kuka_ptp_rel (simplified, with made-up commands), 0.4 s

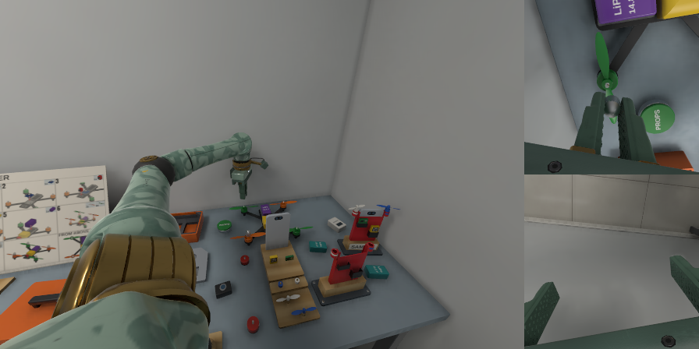R joints 153 80 -138 125 -116 105 -172, 398 -379 137, 0 0 -100, 0 100 0, 110. L joints -19 88 34 79 126 -114 164, 395 641 110, -1 -1 -100, -67 -75 1, 15. Torso joints 236. Base. Head 60 26. Camera 157 80 500, 45 78 -44, 86 -50 0

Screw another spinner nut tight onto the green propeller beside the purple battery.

L: PTP_REL {A1 -2.03, A2 0.01, A3 -4.32, A4 -0.69, A5 -3.03, A6 9.03, A7 -3.94}
L: GRIP(0.0)
